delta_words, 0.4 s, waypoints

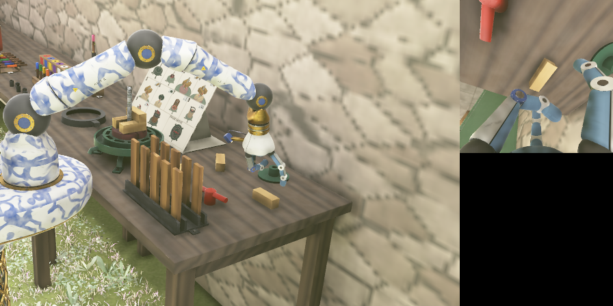R 134 678 1449, 9 99 9, 76 -13 64, 100, tips 0 28 100, 63 37 146, -63 36 147. Base. Camera 764, 3 39 92, 100 -8 0

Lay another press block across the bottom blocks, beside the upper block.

R right 10 down 11 near 9 tipaway 0 close 1t500500500i500500500m500500500 B500500500
